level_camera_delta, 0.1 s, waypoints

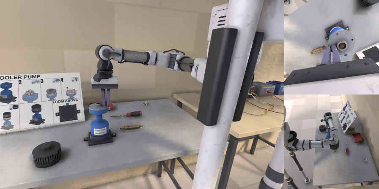R -157 260 667, 0 100 -1, -100 0 -10, 8. Base. Camera 441, 1 31 95, 100 -4 0

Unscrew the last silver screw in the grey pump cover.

R500500500500413500497 B499500500
